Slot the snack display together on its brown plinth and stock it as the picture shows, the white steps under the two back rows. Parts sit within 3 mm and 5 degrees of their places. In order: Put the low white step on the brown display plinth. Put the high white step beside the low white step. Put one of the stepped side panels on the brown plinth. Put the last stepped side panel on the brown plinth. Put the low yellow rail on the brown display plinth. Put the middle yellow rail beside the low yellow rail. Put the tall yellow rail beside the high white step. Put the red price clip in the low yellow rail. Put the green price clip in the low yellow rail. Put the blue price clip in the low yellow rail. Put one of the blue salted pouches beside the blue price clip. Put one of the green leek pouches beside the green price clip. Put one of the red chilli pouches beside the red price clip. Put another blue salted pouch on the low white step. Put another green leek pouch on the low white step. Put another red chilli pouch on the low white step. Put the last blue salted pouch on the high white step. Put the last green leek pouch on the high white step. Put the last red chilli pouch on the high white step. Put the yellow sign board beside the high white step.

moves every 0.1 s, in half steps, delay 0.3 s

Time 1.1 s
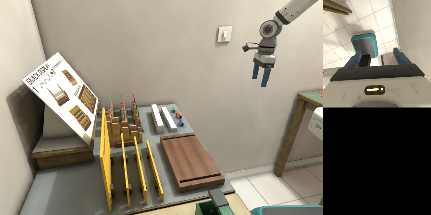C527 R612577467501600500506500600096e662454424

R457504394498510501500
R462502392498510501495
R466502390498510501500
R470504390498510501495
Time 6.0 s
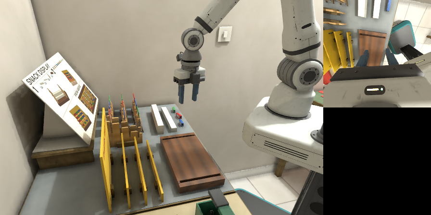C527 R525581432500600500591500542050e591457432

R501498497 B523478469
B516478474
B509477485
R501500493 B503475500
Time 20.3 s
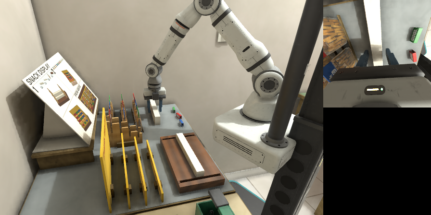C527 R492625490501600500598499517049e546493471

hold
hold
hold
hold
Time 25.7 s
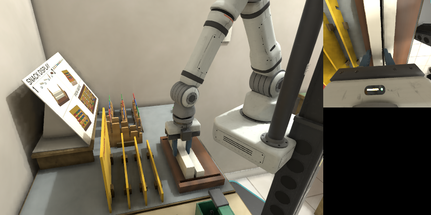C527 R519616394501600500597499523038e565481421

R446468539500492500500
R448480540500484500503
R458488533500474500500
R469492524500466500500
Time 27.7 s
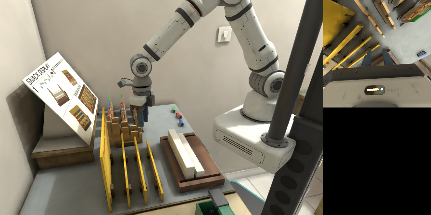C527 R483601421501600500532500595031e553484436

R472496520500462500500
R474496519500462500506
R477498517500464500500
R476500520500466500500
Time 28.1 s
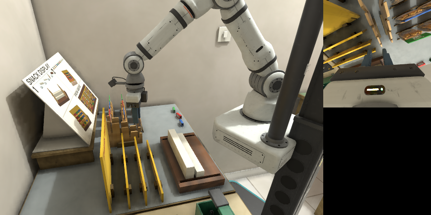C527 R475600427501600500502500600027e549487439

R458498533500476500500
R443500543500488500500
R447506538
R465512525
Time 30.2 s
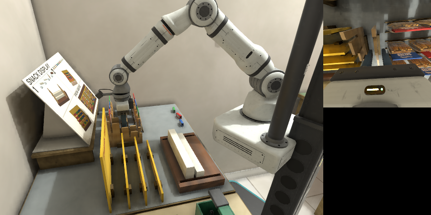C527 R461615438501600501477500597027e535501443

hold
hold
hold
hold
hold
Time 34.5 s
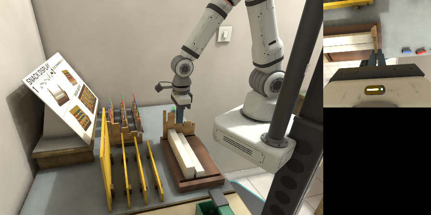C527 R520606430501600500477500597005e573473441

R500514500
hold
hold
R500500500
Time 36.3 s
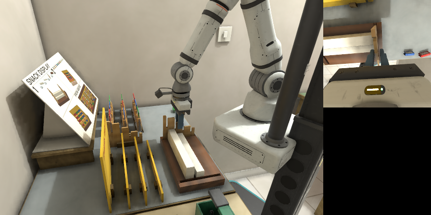C527 R520611430501600500477500597016e570474440

R484424499
R457424498
R429436496500500500504
R404464494
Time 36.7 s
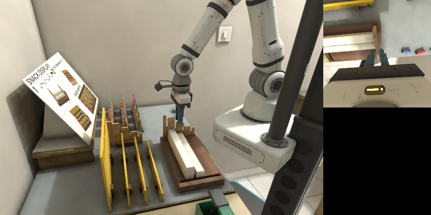C527 R519601430501600500477500597016e576472441

R393488493500500500506
R390508492
R393518493500500500503
R393524493
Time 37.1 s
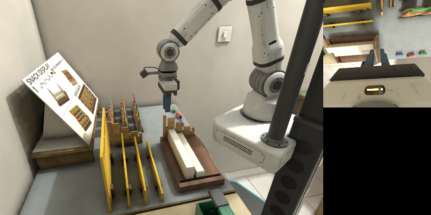C527 R501590429501600500477500597022e572474442

R393526493
R399530493
R411530494
R436530495
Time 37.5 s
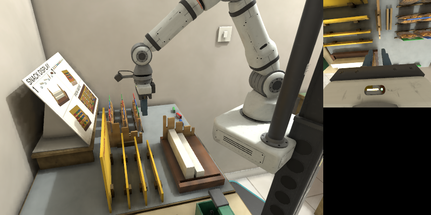C527 R478595427501600500477500597025e553484439

R461526496499500503504
R484516499
hold
hold
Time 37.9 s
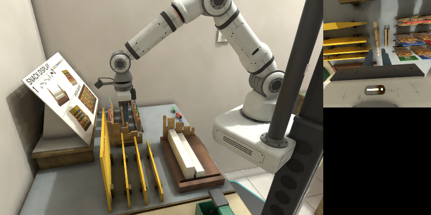C527 R464601426501600500477501597025e542494438

R500498500500500500497
hold
hold
hold
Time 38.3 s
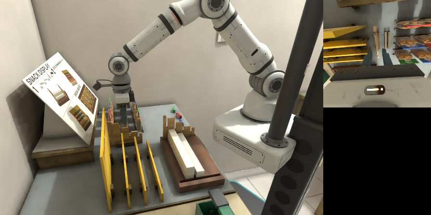C527 R464601426501600499477501597029e541494438

R500518500
R500538500
R500550500
R500548500
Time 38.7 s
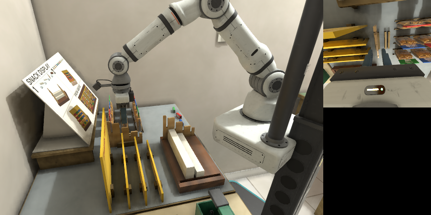C527 R463603426501600499477501597026e541495438

R502542499
R500534500
R500520500
hold
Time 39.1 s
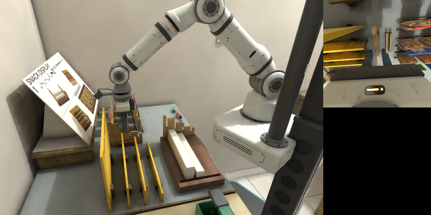C527 R463612426501600499477501597026e537499437

hold
R500498500500500500474
hold
hold
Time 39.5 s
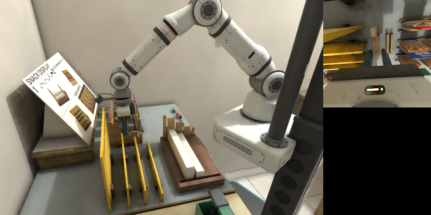C527 R463615426501600499477501597026e536500437

hold
hold
hold
hold
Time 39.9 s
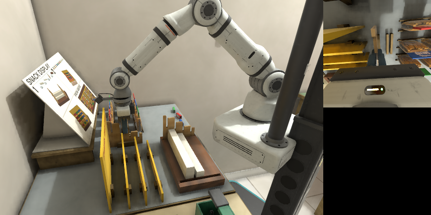C527 R463615426501600499477501597006e536500437

hold
R500480500
R500458500
R502432499
R508418494
R519404484
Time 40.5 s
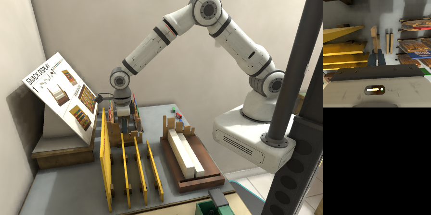C527 R463613426501600499477501597005e538498437

R534404473
R554418459
R570440447
R583466436
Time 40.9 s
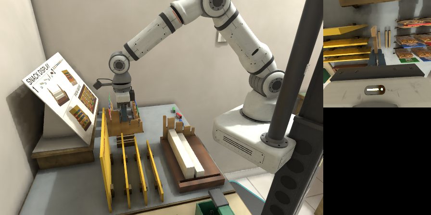C527 R466595424500600499477501597005e547489437

R589486431
R591500430
R591504430
R591506430
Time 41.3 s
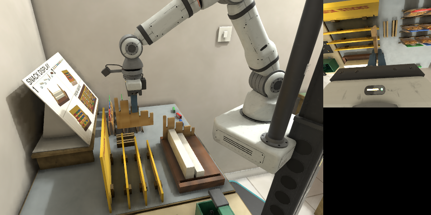C527 R481584413500600500477500597005e561480434

R588508429
R589508431
R591508430
R591508430
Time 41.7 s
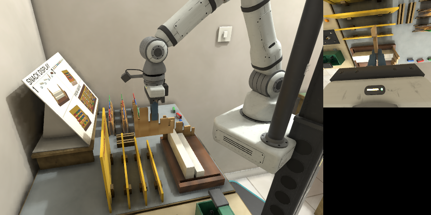C527 R500585398500600500477500597005e571475430

R589510431
R585514436
R576518442
R556520456
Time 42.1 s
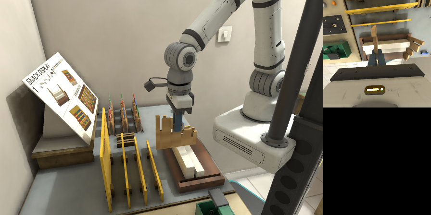C527 R518587384500600500477500597005e580473426

R535520472
R516514488
hold
hold
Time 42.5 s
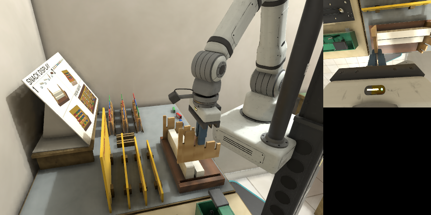C527 R532591373500600500477500597005e584473422

hold
R500504500
R499512498
R499518498
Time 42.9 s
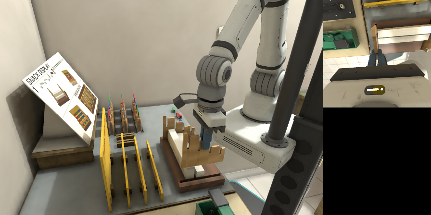C527 R534592373501600500477500597005e583473422

R498520501
R500524500
R500530500
R500532500
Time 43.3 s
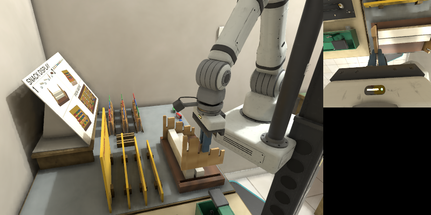C527 R533596372501600500477500597005e582474420

R500532500
R501532502
R500530500
R500526500
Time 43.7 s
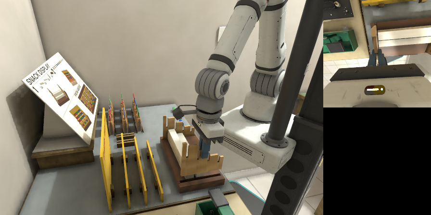C527 R533602372501600500477500597005e579476417

R500522500
R500520500
R500520500
R500514500
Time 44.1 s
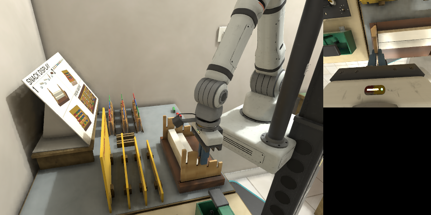C527 R534608372501600500477500597005e576478414

hold
hold
R500502500500500500514
R500502500500500500511
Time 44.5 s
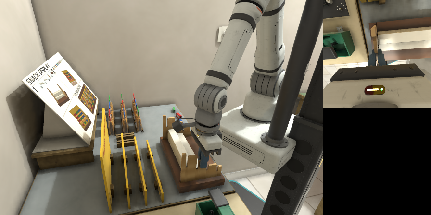C527 R534610372501600500477500597005e575479413

hold
hold
hold
hold
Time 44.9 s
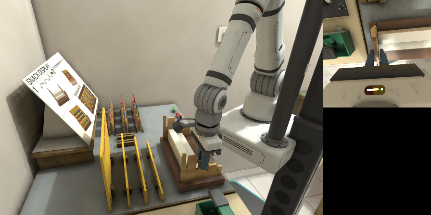C527 R534611372501600500477500597019e574479413

R498478501
R498456501
R494432501
R488422503
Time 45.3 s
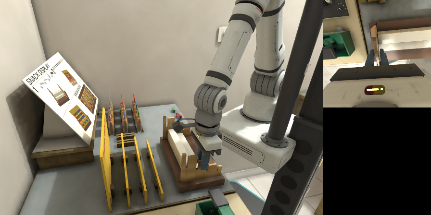C527 R533610372501600500477500597016e575479413

R470424507500506500500
R457438512500512500504
R462464509502524499500
R474484506502534499500
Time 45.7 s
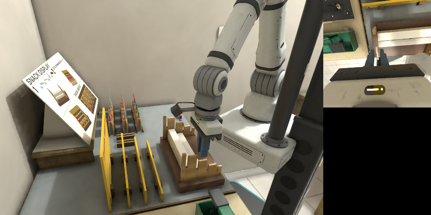C527 R531595373500600500479500598016e581474420

R484496503500538500500
R482498504500538500500
R480498505500540500500
R480500505500540500500
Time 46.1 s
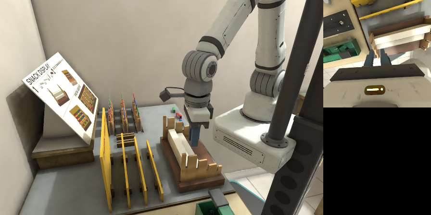C527 R524590374501600500500500600020e580474422

R478502506500540500500
R477502507500538500500
R472502507501538502500
R472504507501538502505
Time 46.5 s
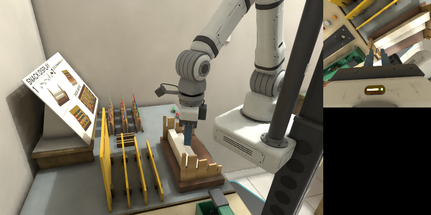C527 R520590376501600500528500596020e577475422

R470508507500540500500
R470508507500540500500
R470510507500538500500
R474510506500538500500
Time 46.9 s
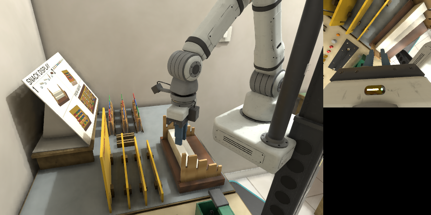C527 R514591377501600500554499584025e574477421

R477510507500540500500
R478510506500540500500
R478512506500538500500
R480512505500538500500
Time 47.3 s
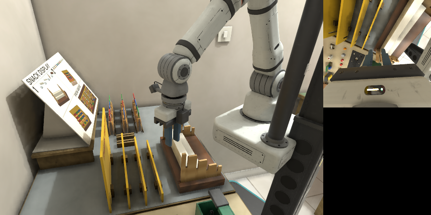C527 R509593378501600500575499566025e570479420

R482512504500538500500
R482514504499538503500
R476522505499534503500
R470534507500528500500
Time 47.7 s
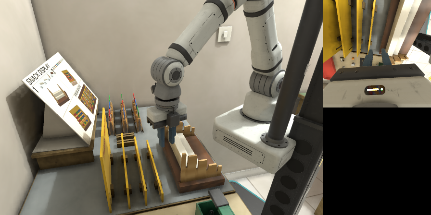C527 R505595379501600500591499542025e566481419

R467560509500516500500
R469578508500506500500
R478572506
R490552502
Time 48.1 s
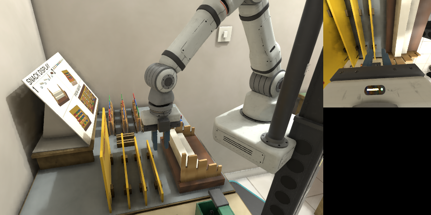C527 R499603381501600500597499523025e560485418

R498526501
hold
hold
hold
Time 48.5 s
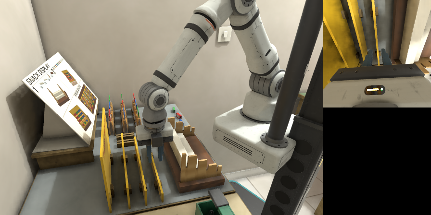C527 R496614381501600500597499523025e553491415

R500518500
R500536500
R500548500
R500546500
R502540499
